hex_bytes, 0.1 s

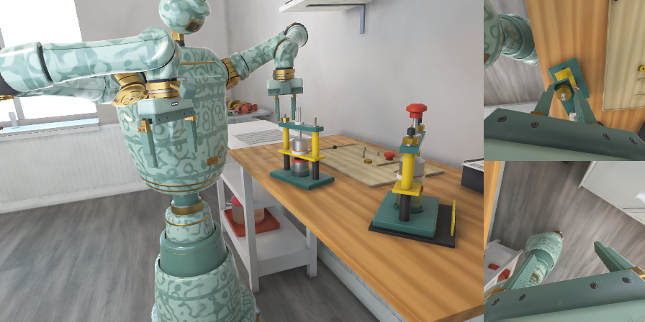R -159 161 641, 1 100 0, -55 0 -84, 110. L 134 156 1023, 0 100 0, 100 0 -5, 38. Base. Camera 1241, -2 28 96, 100 7 0

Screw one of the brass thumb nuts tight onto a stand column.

8008008008008008000007FB7FC805802801561A7B800800800
